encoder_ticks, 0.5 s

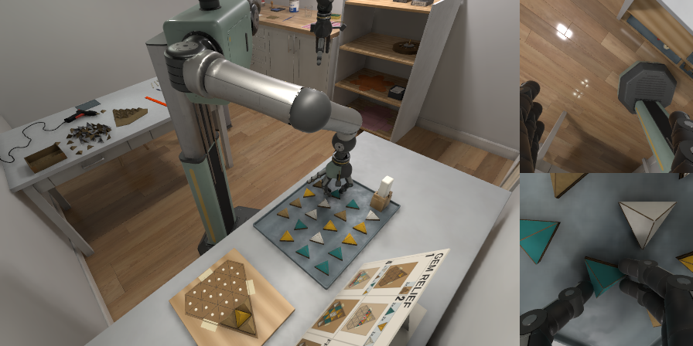R joints 84 20 -120 89 -58 -4 -27, 503 -109 876, 0 1 -100, -100 -10 0, 26, tips 0 -22 145, 23 21 147, 0 21 147, -23 102 129. L joints 0 122 1 129 -69 25 -136, 367 424 1193, 0 0 -100, 0 -100 0, 126, tips 0 76 145, 23 -74 147, 0 -74 147, -23 -74 147. Torso joints 873. Base. Camera 465 -870 1653, -24 69 -68, 96 26 -7
3008,2276,682,3057,1394,1998,1743,26,0,-22,145,23,21,147,0,21,147,-23,102,129,2049,3441,2061,3513,1262,2337,499,126,0,76,145,23,-74,147,0,-74,147,-23,-74,147,873,0,0,2048

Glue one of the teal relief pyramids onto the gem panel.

3004,2278,687,3057,1391,1995,1740,15,0,-17,145,23,16,147,0,16,147,-23,103,129,2048,3440,2061,3513,1263,2336,500,126,0,76,145,23,-74,147,0,-74,147,-23,-74,147,874,0,0,2048
